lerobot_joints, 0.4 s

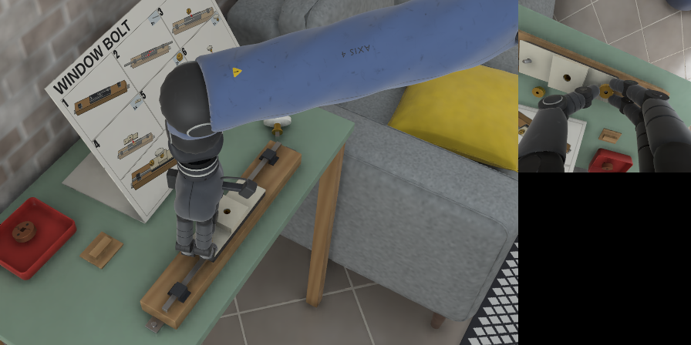R joints -30 122 15 99 -66 24 28, 674 -663 67, 1 0 -100, 3 100 0, 14, tips 0 -20 176, 15 17 177, -15 17 178. Torso joints 448. Base. Camera 466 -67 992, 12 -62 -77, -98 -19 0
{"j1.pos": -29.8, "j2.pos": 122.4, "j3.pos": 14.5, "j4.pos": 98.7, "j5.pos": -65.9, "j6.pos": 24.1, "j7.pos": 28.5, "grip.pos": 9, "thumb_x.pos": 0.0, "thumb_y.pos": -19.8, "thumb_z.pos": 176.4, "index_x.pos": 15.2, "index_y.pos": 16.8, "index_z.pos": 177.1, "middle_x.pos": -15.2, "middle_y.pos": 17.1, "middle_z.pos": 177.5, "t1.pos": 447.6, "forward.pos": 0.0, "left.pos": 0.0, "turn_left.pos": 0.0}

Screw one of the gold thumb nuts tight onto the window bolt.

{"j1.pos": -31.6, "j2.pos": 118.9, "j3.pos": 20.4, "j4.pos": 98.6, "j5.pos": -71.1, "j6.pos": 21.3, "j7.pos": 73.1, "grip.pos": 0, "thumb_x.pos": 0.0, "thumb_y.pos": -8.2, "thumb_z.pos": 172.4, "index_x.pos": 15.2, "index_y.pos": 12.1, "index_z.pos": 175.3, "middle_x.pos": -15.2, "middle_y.pos": 9.6, "middle_z.pos": 175.2, "t1.pos": 448.2, "forward.pos": 0.1, "left.pos": 0.1, "turn_left.pos": 0.0}
